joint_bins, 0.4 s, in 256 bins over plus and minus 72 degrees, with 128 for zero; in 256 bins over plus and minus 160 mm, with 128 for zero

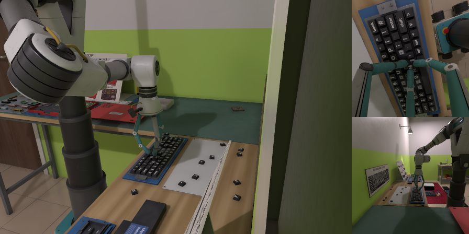R joints 56 39 -102 129 47 -83 -34, 339 -67 32, 1 1 -100, -64 77 0, 14, tips 0 -14 199, 12 7 199, -11 6 199. Torso joints 487. Base. Camera 628 -826 474, -24 90 -37, 97 25 -3

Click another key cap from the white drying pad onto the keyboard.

128 127 127 128 128 128 127 0 128 128 128 128 128 128 128 128 128 128 128 128 128
